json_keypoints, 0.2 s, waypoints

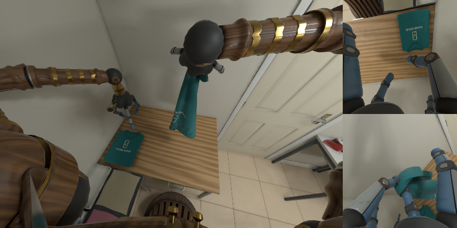R 632 -1 1635, 86 -1 -50, -48 26 -84, 1, tips 0 -12 183, 116 0 177, 0 8 183, -115 0 177. L 573 399 1267, 0 0 -100, -56 83 0, 60, tips 0 40 179, 144 0 160, 0 -40 179, -146 0 158. Base. Head 11 49. Camera 114 17 1864, 64 12 -76, 18 -98 0
{"right": {"points": [528.7, -0.1, 1695.0, 637.6, -3.9, 1643.5, 627.4, 1.6, 1626.0], "thumb": [0.0, -12.1, 182.5], "index": [115.7, 0.1, 177.3], "middle": [-0.2, 8.5, 183.1], "ring": [-115.3, 0.0, 177.2]}, "left": {"points": [573.2, 399.6, 1387.3, 550.5, 432.3, 1267.3, 595.4, 366.4, 1267.4], "thumb": [0.0, 39.8, 179.0], "index": [143.7, -0.1, 159.6], "middle": [0.1, -39.5, 178.9], "ring": [-145.8, 0.0, 157.6]}, "base": [0.0, 0.0, 0.000], "head": [0.184, 0.855]}

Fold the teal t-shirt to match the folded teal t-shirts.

{"right": {"points": [528.8, -0.5, 1702.6, 637.4, -4.1, 1650.8, 627.8, 1.1, 1634.1], "thumb": [0.0, 14.2, 166.2], "index": [115.8, 0.0, 177.3], "middle": [0.2, -26.5, 161.0], "ring": [-115.6, 0.0, 176.5]}, "left": {"points": [573.1, 399.9, 1394.5, 550.3, 432.6, 1274.5, 595.3, 366.6, 1274.5], "thumb": [0.0, 39.3, 178.9], "index": [147.1, -0.1, 156.3], "middle": [0.1, -39.6, 178.8], "ring": [-145.9, 0.0, 157.5]}}
